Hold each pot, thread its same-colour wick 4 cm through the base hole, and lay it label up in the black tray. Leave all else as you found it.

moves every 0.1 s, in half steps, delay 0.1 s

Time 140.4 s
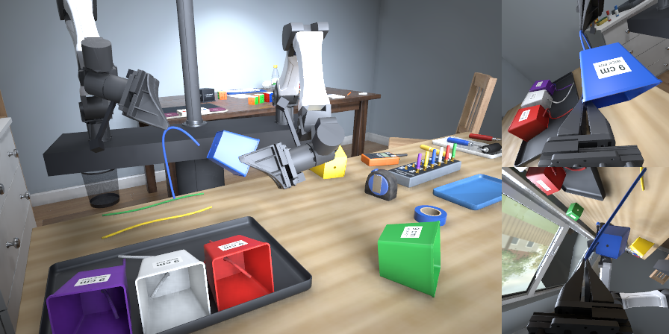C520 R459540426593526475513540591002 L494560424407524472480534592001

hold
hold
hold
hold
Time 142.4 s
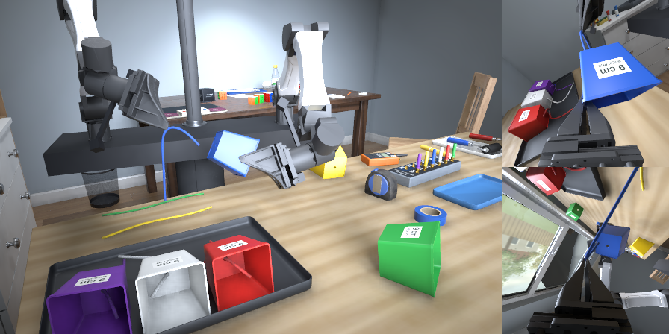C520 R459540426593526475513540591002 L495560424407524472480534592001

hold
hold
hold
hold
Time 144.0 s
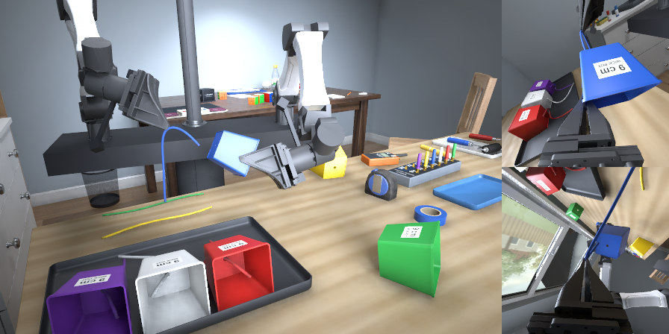C520 R459540426593526475513540591002 L495560424407524472480533592001

hold
hold
hold
hold
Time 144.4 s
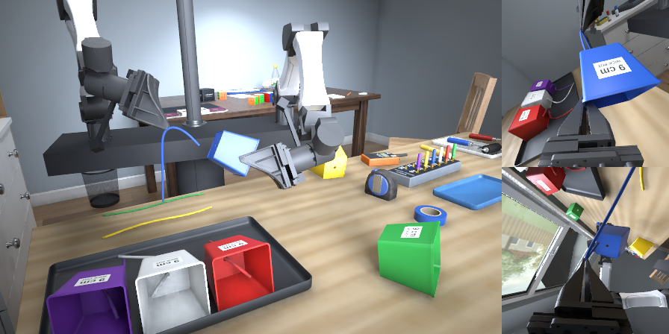C520 R459540426593526475513540591002 L495560424407524472480533592001

hold
hold
hold
hold
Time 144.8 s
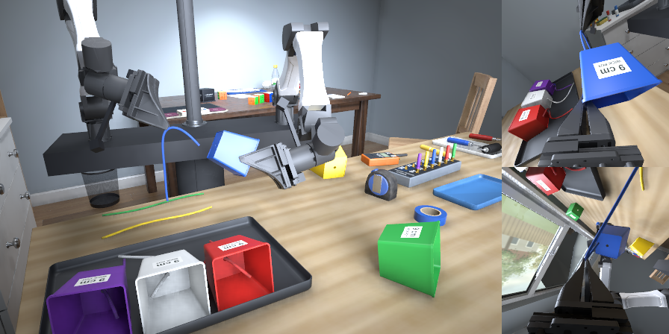C520 R459540426593526475513540591002 L495560424407524472480533592001

hold
hold
hold
hold
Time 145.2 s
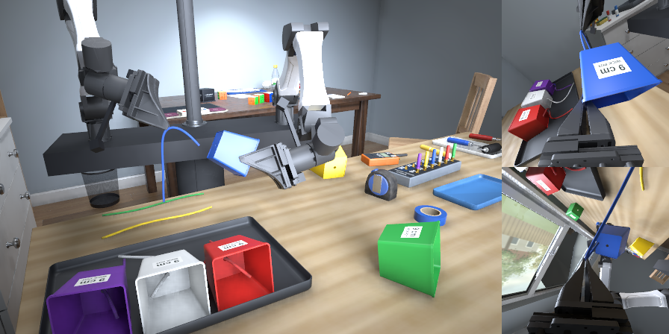C520 R459540426593526475513540591002 L495560424407524472480533592001

hold
hold
hold
hold
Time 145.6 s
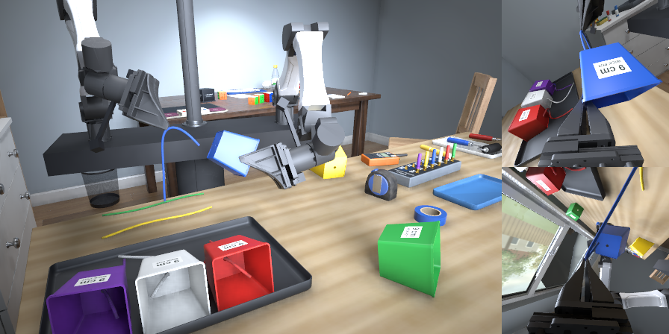C520 R459540426593526475513540591002 L495560424407524471480533592001

hold
hold
hold
hold
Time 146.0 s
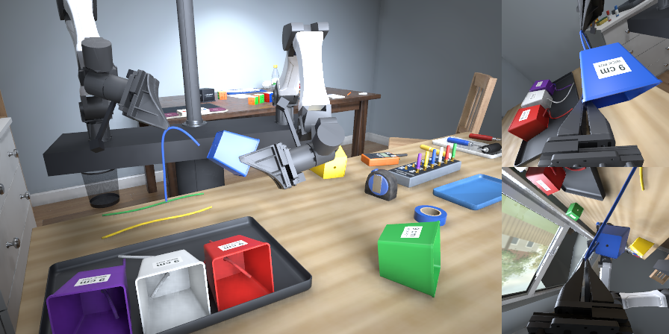C520 R459540426593526475513540591002 L495560424407524471480533592001

hold
hold
hold
hold
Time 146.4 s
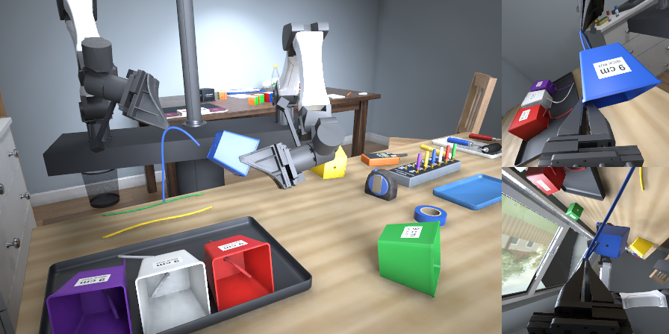C520 R459540426593526475513540591002 L495560424407524471480533592001

hold
hold
hold
hold
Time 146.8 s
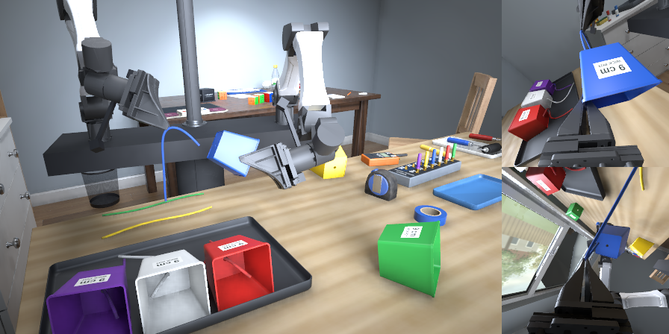C520 R459540426593526475513540591002 L495560424407524471480533592001

hold
hold
hold
hold
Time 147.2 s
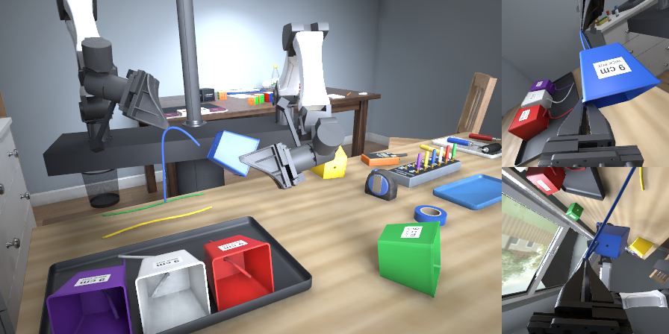C520 R459540426593526475513540591002 L495560424407524471480533592001

hold
R506506508502500498500
R512516512504500498500
R518520516504498498500
R522518518504498498500
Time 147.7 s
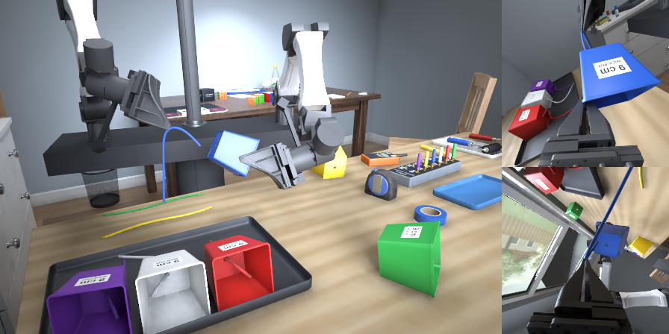C520 R460541427594525476513539591002 L495560424407524471480533592001

R520516518504498496500
R514514514
R508514508502500500500
R506510502
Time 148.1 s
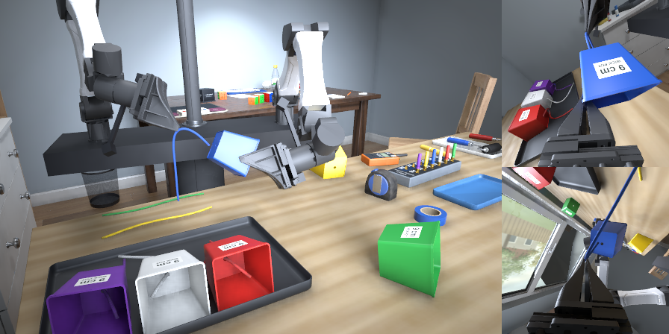C520 R464542430595523478512538592002 L495560424407524471480533592001

hold
hold
hold
hold
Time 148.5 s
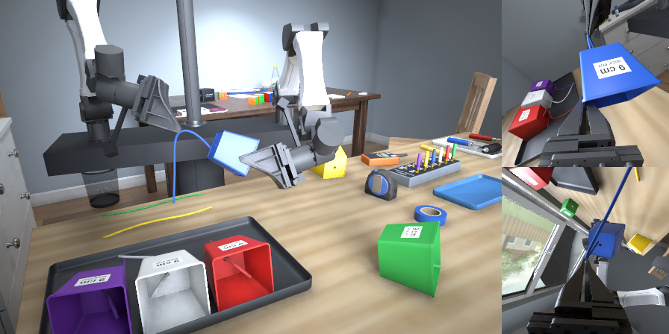C520 R464543430595524478512537592002 L495560424407524471480533592001

hold
hold
hold
hold
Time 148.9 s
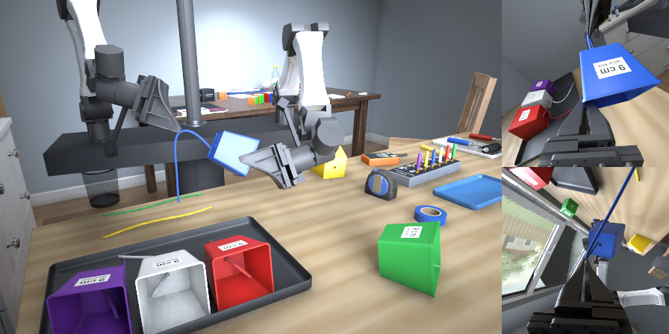C520 R464543430595524478512537592002 L495560424407524471480533592001

hold
hold
hold
hold
